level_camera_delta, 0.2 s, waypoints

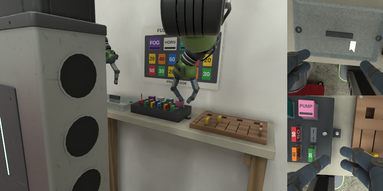R 169 171 732, 10 99 13, 91 -3 -41, 15, tips 0 -17 145, 12 16 147, -12 15 146. L -177 132 943, 1 100 4, 84 1 -55, 80, tips 0 49 145, 12 -48 147, -12 -48 147. Base. Camera 1118, 0 22 98, 100 -1 0

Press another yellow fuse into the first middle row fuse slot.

R545517455508493500501t500501500i500500500m500501500 L500500500500500500501t500500501i500500500m500500500 B500500500
